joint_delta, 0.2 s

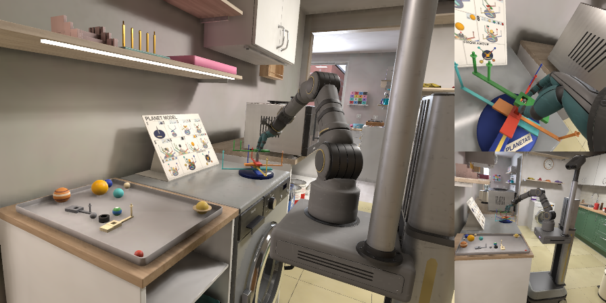R joints 58 30 6 86 32 28 -17, 455 -405 128, 30 22 -93, 59 -81 0, 13, tips 13 22 104, 12 57 105, 6 38 53. Torso joints 526. Base. Camera -19 799 348, 46 -87 -18, -88 -48 5

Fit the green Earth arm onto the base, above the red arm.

R523528529521528454455487t502517495i503483495m500500500 B500500500
